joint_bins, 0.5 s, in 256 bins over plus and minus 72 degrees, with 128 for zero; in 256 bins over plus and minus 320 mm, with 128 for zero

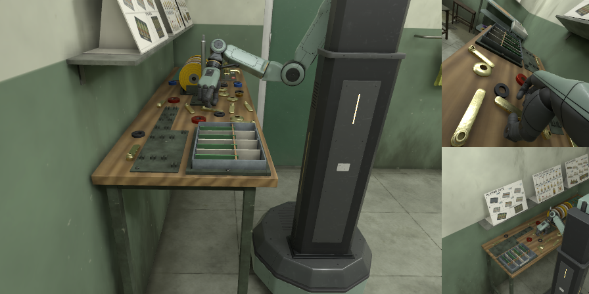R joints -76 18 92 40 -102 -73, 71 506 17, -4 1 -100, -94 34 4, 24, tips 22 27 129, 22 86 131, 8 53 89, -14 48 80. Torso joints 672. Base. Camera -1164 485 407, 90 -2 -43, -1 -100 2

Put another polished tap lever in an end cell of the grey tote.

128 127 126 128 130 126 36 128 130 128 128 126 128 128 128 128 128 128 128 128 128 128 128
